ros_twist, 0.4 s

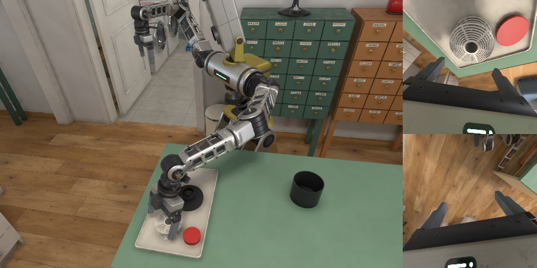R 319 -339 307, 0 0 -100, 0 100 0, 110. L 646 392 79, 35 3 -94, -10 100 0, 110. Base. Camera 785 892 816, -41 -67 -62, -83 55 -4

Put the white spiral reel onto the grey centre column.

right_twist: {linear: {x: 0.000, y: 0.000, z: 0.000}, angular: {x: 0.00, y: 0.00, z: 0.00}}
right_gripper: {position: 0.110}
left_twist: {linear: {x: -0.027, y: -0.011, z: 0.001}, angular: {x: -0.03, y: 0.18, z: 0.16}}
left_gripper: {position: 0.110}
cmd_vel: {linear: {x: 0.000, y: 0.000}, angular: {z: 0.000}}
